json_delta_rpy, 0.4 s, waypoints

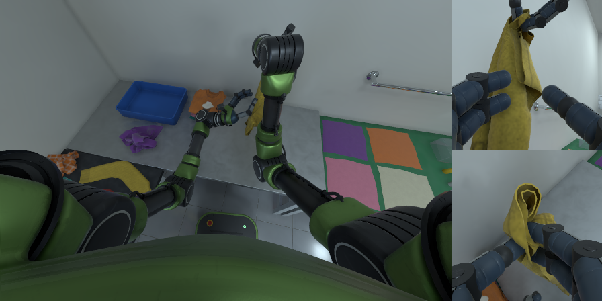R 641 -112 437, 62 -35 -70, -67 -70 -25, 0, tips 0 -7 146, 12 5 147, -12 6 147. L 597 -54 319, 43 -73 53, -86 -51 0, 27, tips 0 22 146, 12 -22 146, -12 -21 147. Base. Head 5 62. Camera 98 6 784, 46 4 -88, 9 -100 0

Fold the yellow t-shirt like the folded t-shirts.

{"right": {"position": {"x": 0.1, "y": -0.1, "z": 0.1}, "thumb": {"thumb_x": 0.0, "thumb_y": 18.6, "thumb_z": -9.6}, "index": {"index_x": 0.0, "index_y": -15.8, "index_z": -7.5}, "middle": {"middle_x": 0.0, "middle_y": -15.5, "middle_z": -7.3}}, "left": {"position": {"x": 17.6, "y": -20.3, "z": 12.4}, "rotation": {"roll": -0.1, "pitch": 0.1, "yaw": -3.1}, "grip": 0.20, "thumb": {"thumb_x": 0.0, "thumb_y": -0.1, "thumb_z": -0.4}, "index": {"index_x": 0.0, "index_y": 1.0, "index_z": 0.0}, "middle": {"middle_x": 0.0, "middle_y": 1.0, "middle_z": 0.0}}, "base": {"forward": -0.1, "left": 0.0, "turn_left": 0.0}}
